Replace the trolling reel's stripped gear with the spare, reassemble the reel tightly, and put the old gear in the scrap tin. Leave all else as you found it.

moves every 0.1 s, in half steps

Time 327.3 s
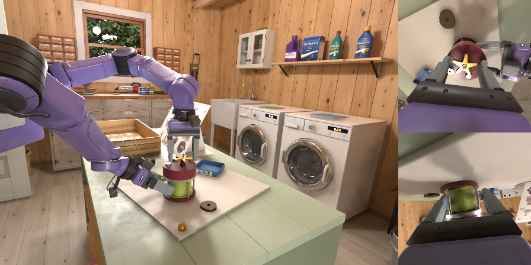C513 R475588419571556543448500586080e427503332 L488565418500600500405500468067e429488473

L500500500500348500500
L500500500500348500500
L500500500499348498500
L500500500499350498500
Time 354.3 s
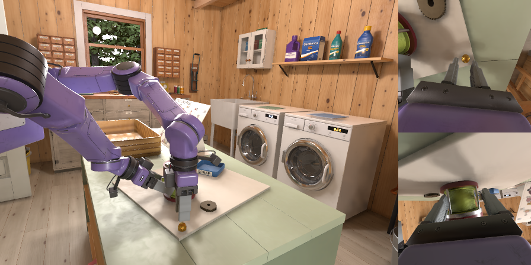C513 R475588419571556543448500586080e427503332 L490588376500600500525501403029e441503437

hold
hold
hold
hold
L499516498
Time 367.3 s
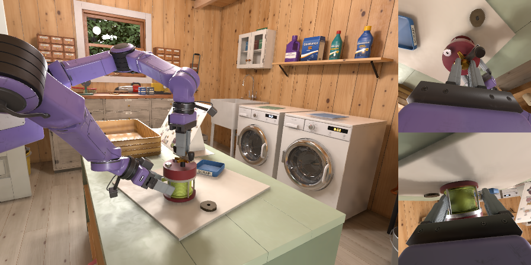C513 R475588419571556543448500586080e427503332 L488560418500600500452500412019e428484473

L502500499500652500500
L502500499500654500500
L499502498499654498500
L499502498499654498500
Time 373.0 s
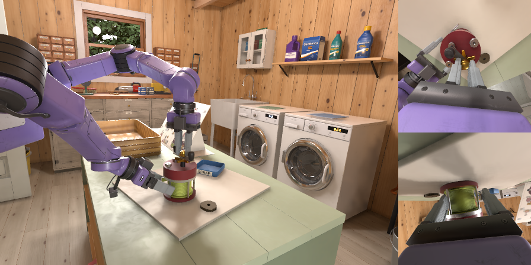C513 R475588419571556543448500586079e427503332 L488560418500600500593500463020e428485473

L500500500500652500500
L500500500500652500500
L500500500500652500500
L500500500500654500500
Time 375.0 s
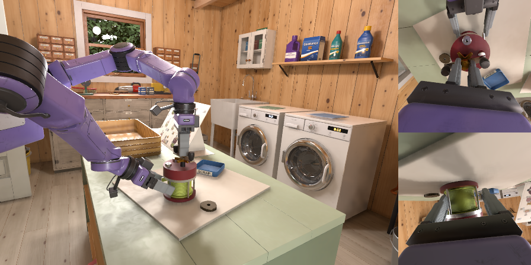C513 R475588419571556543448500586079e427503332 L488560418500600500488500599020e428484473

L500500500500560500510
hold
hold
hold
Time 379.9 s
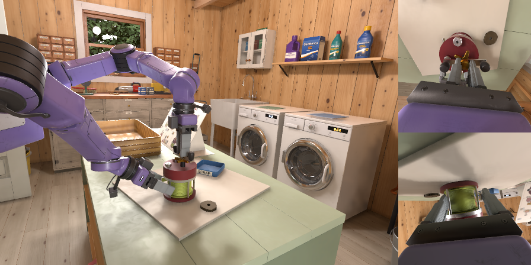C513 R475588419571556543448500586079e427503332 L488560418500600500533500406019e428485473

L500500500500652500500
L500500500500652500500
L500500500500652500500
L500500500500654500500
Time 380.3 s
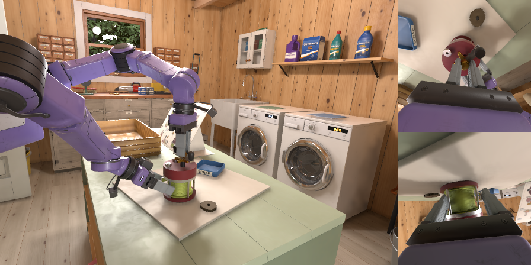C513 R475588419571556543448500586079e427503332 L488560418500600500452500412019e428484473

L500500500500654500500
L500500500500654500500
L499500498500652500500
L499500498500652500500
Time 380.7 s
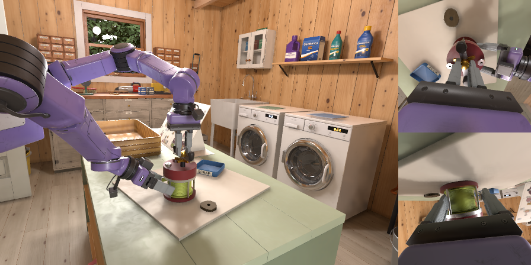C513 R475588419571556543448500586079e427503332 L488560418500600500402500478019e428484473

L499500498500652500500
L499500498500652500500
L499500498500652500500
L499500498500654500500
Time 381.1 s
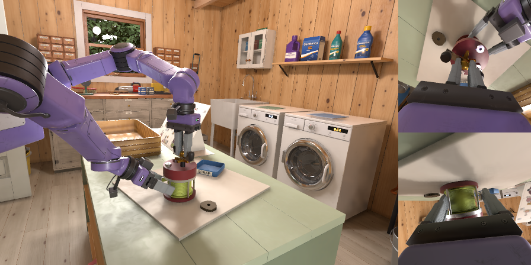C513 R475588419571556543448500586079e427503332 L488561418500600500419500558019e428484473

L499500498500654500500
L499500498501654502500
L499500498501644502500
L499500498501606502500
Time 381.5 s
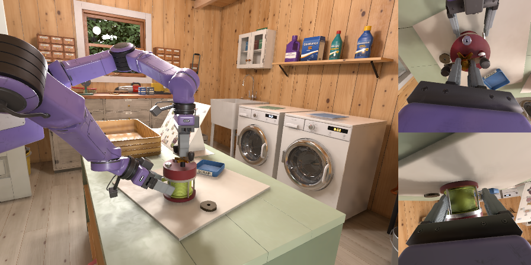C513 R475588419571556543448500586079e427503332 L488561418500600500488500599019e428484472

L499500498500560500510
hold
L500500500
hold
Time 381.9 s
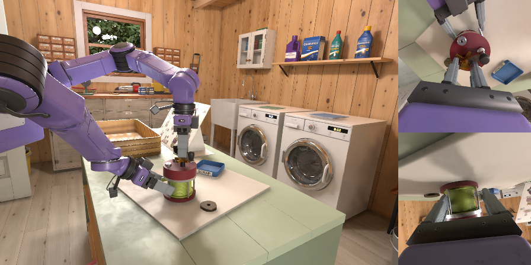C513 R475588419571556543448500586079e427503332 L488561417500600500506500600029e428484472

hold
hold
L500500500500452500500
L500500500500406500500
L500500500500368500500
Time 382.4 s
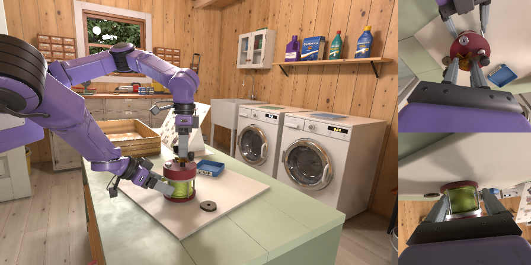C513 R475588419571556543448500586079e427503332 L488561417500600500486500599029e428484472

L500500500500354500500
L500500500500348500500
L500500500500348500500
L500500500500348500500
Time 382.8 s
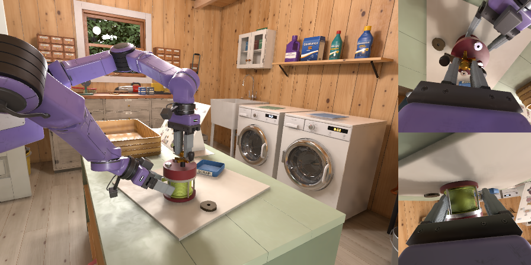C513 R475588419571556543448500586079e427503332 L488561417500600500418500557029e428484472

L500500500500348500500
L500500500499348498500
L500500500499346498500
L500500500499348498500
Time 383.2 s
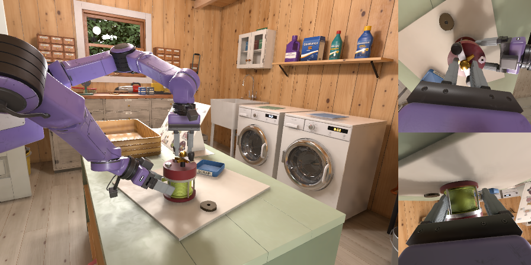C513 R475588419571556543448500586079e427503332 L488561418500600500403500477030e428485473

L500500500500348500500
L500500500500348500500
L500498500500348500500
L500498500500348500500
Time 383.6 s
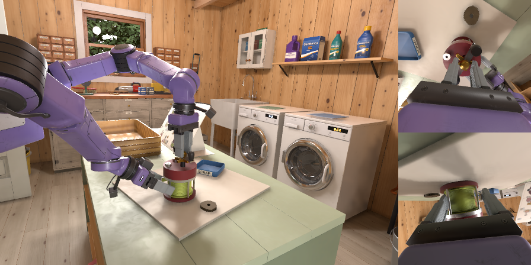C513 R475588419571556543448500586079e427503332 L488561418500600500444500417029e428485473

L498500501500346500500
L498500501500346500500
L500500500500348500500e499496498
L500500500500348500500
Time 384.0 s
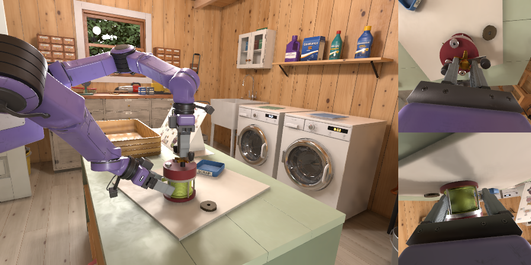C513 R475588419571556543448500586079e427503332 L488561418500600500535500406029e428485473

L500500500500348500500
L500500500500348500500
L500500500500348500500
L500500500500348500500
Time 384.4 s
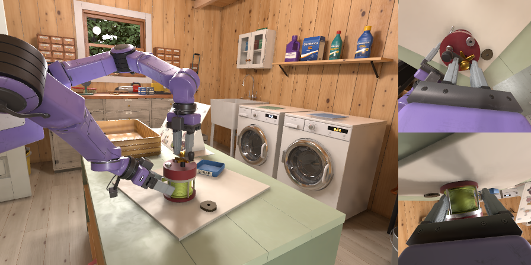C513 R475588419571556543448500586079e427503332 L488561418500600500593500464029e428485473

L499500498500346500500
L499500498500346500500
L500500500500354500500
L500500500500394500500
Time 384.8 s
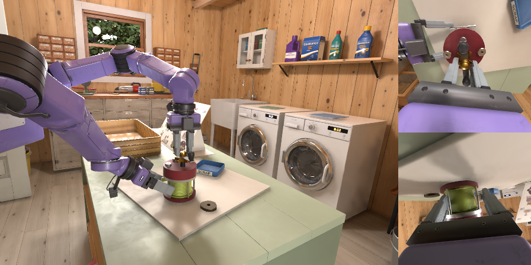C513 R475588419571556543448500586079e427503332 L488561417500600500593500536029e428486473

L500500500500440500470
L500500500
hold
hold
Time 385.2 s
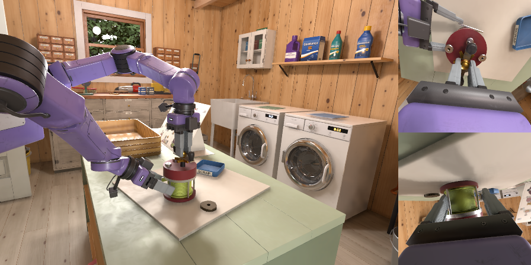C513 R475588419571556543448500586079e427503332 L488561418500600500574500567020e428486473

hold
hold
L500500500500548500500
L500500500500594500500
L500500500500634500500
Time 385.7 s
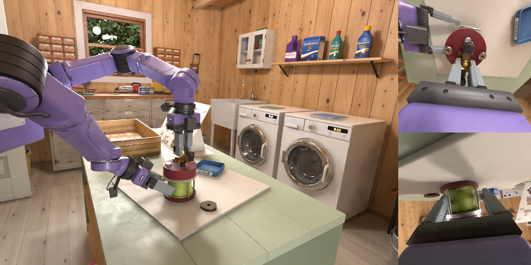C513 R475588419571556543448500586079e427503332 L488561418500600500586500551020e428486473

L500500500500646500500
L500500500500650500500
L500500500500652500500
L500500500500652500500
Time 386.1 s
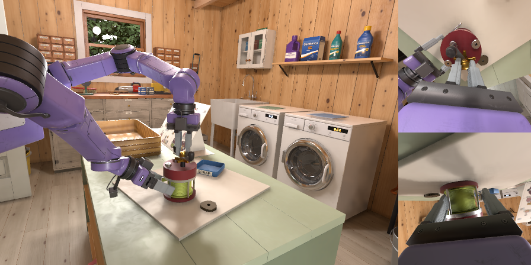C513 R475588419571556543448500586079e427503332 L488561418500600500599500483020e428485473

L500500500500654500500
L500500500500654500500
L500500500500654500500
L500500500500652500500
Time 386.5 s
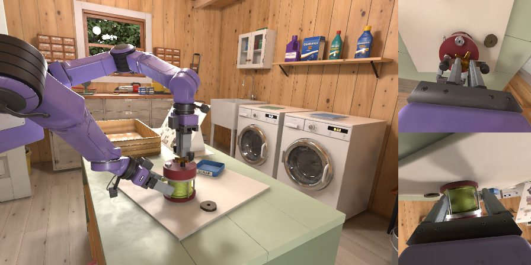C513 R475588419571556543448500586079e427503332 L488561418500600500552500415020e428485473

L500500500500652500500
L500500500500652500500
L500500500500652500500
L500500500500652500500
